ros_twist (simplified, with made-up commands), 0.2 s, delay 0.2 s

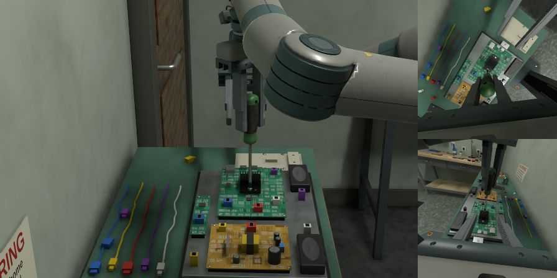R 554 -35 145, -3 88 -47, 100 4 0, 60. L 540 102 189, 0 0 -100, -72 -69 0, 33. Base. Camera 497 1234 629, 10 -92 -39, -99 -10 -2

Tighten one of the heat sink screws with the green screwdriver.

right_twist: {linear: {x: 0.000, y: 0.000, z: 0.000}, angular: {x: 0.00, y: 0.00, z: 0.00}}
right_gripper: {position: 0.060}
left_twist: {linear: {x: 0.005, y: 0.008, z: 0.000}, angular: {x: -0.02, y: 0.01, z: 2.02}}
left_gripper: {position: 0.023}
cmd_vel: {linear: {x: 0.000, y: 0.000}, angular: {z: 0.00}}
